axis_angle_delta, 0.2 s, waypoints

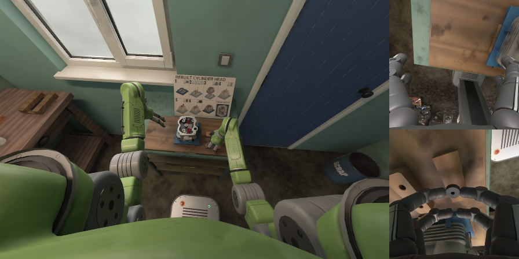R 477 -69 53, 7 25 -97, -97 26 0, 18, tips 18 -18 131, 18 16 130, -18 10 128, -18 -10 128. L 508 308 181, 3 1 -100, 16 -99 -1, 126, tips 19 83 142, 18 -82 142, -18 -82 142, -18 82 142. Base. Head 5 58. Camera 102 6 816, 53 5 -85, 9 -100 0

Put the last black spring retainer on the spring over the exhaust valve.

right position: 1.0 3.3 3.2; gripper: 0.3; thumb: 0.0 0.2 -0.1; index: 0.0 -0.3 -0.1; middle: 0.0 0.3 0.2; ring: 0.0 -0.2 0.1
left position: 0.0 0.0 0.0; thumb: 0.0 -0.1 0.1; index: 0.0 0.0 0.0; middle: 0.0 -0.1 -0.1; ring: 0.0 0.0 0.0
base: 0.0 0.0 0.0
head: 0.1 0.0
